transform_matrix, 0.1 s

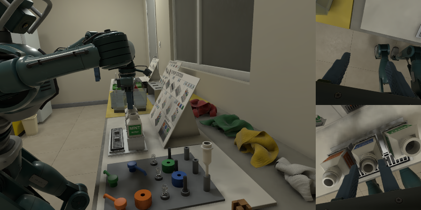R 433 -54 169, 1 0 -100, -34 -94 0, 36. L 344 286 252, 1 0 -100, -18 -98 0, 65. Base. Camera 241 -903 392, 33 91 -26, 93 -36 -5
right matrix: 0.940 -0.342 0.012 0.433 -0.342 -0.940 0.001 -0.054 0.011 -0.005 -1.000 0.169; gripper: 0.036
left matrix: 0.984 -0.176 0.006 0.344 -0.176 -0.984 -0.003 0.286 0.006 0.002 -1.000 0.252; gripper: 0.065
base: 0.000 0.000 0.000

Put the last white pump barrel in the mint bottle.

right matrix: 0.940 -0.342 0.013 0.433 -0.342 -0.940 0.001 -0.054 0.012 -0.005 -1.000 0.175
